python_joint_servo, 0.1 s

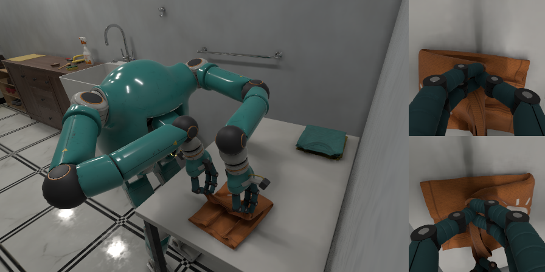R joints 92 57 -61 125 81 -84 -8, 419 -63 868, 10 21 -97, -11 97 20, 0, tips 0 -10 144, 12 -1 145, -12 1 145. L joints 112 22 -74 70 -102 95 -15, 556 -43 866, 13 15 -98, 9 -99 -14, 0, tips 0 7 143, 12 0 145, -12 -2 147. Torso joints 404. Base. Camera 862 -471 1408, -64 59 -50, 70 71 -6
right.servo_j([1.612, 0.989, -1.060, 2.174, 1.419, -1.461, -0.146])
right.gripper.move(0.000)
right.move_thumb(0.000, -0.010, 0.144)
right.move_index(0.012, -0.001, 0.145)
right.move_middle(-0.012, 0.001, 0.145)
left.servo_j([1.952, 0.384, -1.295, 1.215, -1.772, 1.654, -0.255])
left.gripper.move(0.000)
left.move_thumb(0.000, 0.007, 0.143)
left.move_index(0.012, 0.000, 0.145)
left.move_middle(-0.012, -0.002, 0.147)
torso.move(0.404)
base.move(0.000, 0.000, 0.000)

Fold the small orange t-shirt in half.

right.servo_j([1.539, 1.063, -1.043, 2.200, 1.403, -1.396, -0.206])
right.move_thumb(0.000, 0.018, 0.125)
right.move_index(0.012, -0.024, 0.130)
right.move_middle(-0.012, -0.022, 0.131)
left.servo_j([1.959, 0.306, -1.322, 1.125, -1.796, 1.643, -0.262])
left.move_thumb(0.000, -0.021, 0.124)
left.move_index(0.012, 0.022, 0.131)
left.move_middle(-0.012, 0.024, 0.130)
